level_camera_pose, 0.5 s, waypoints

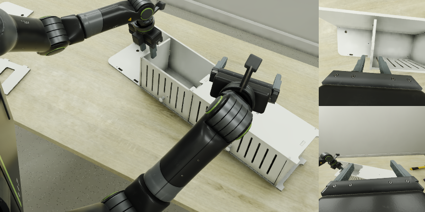R 229 611 629, 38 29 88, 92 0 -40, 110. L 11 936 1046, 13 98 16, 73 1 -69, 39. Camera 1096, 4 76 65, 100 -5 0
R557653407538529588592500460110 L503734511513598516573501431039

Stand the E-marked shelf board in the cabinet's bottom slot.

L501716510513598516573501432045
